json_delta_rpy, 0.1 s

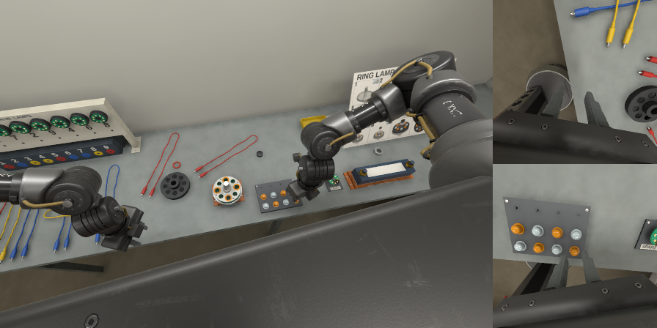R 324 -264 856, 0 0 -100, 25 -97 0, 26. L 328 270 872, 0 0 -100, 89 -45 0, 38. Base. Head -15 60. Camera 115 -17 1543, 48 -13 -87, -26 -97 0

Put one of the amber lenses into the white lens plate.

{"right": {"position": {"x": -0.4, "y": 0.1, "z": -3.5}}}
